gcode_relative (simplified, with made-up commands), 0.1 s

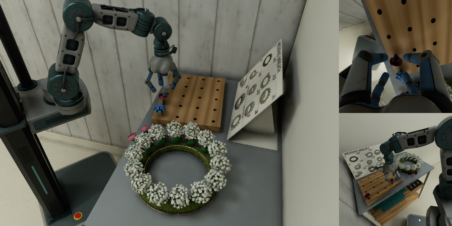R 440 -268 124, -1 0 -100, -29 -96 0, 60, tips 0 -40 158, 40 0 157, 0 39 158, -39 0 158. Base. Camera -19 -1117 796, 38 66 -65, 86 -51 -2

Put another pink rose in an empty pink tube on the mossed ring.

G91 G1 X0.0 Y0.0 Z0.0 A0.0 B0.0 C0.0 S60.4
